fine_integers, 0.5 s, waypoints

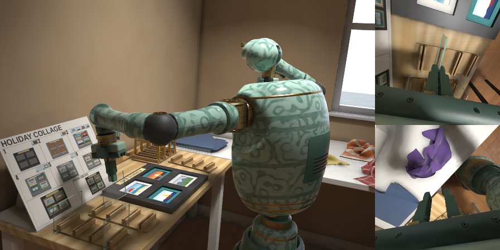R 321 -370 306, -1 0 -100, -96 29 1, 26. L 345 538 121, -21 -3 -98, -92 -33 21, 2. Base. Camera -608 1219 605, 65 -72 -24, -73 -68 6
32129,-36999,30563,18684,-25198,-144,2576,34459,53767,12102,24380,-17247,-2305,176,0,0,0

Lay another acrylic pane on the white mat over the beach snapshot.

32137,-37023,30561,18686,-25203,-157,2576,39045,42396,11168,23140,-16548,-3955,0,-2,4,2
